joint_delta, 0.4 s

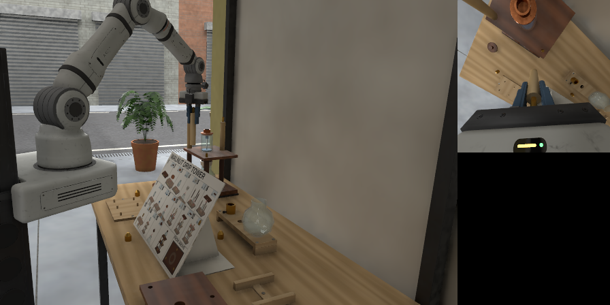R joints -4 37 86 0 57 -9, 660 45 1072, 0 0 -100, 23 -97 0, 23. Torso joints 599. Base. Camera -512 -984 1293, 79 57 -22, 59 -81 3

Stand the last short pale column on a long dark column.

R519604329499564482492 B500500500
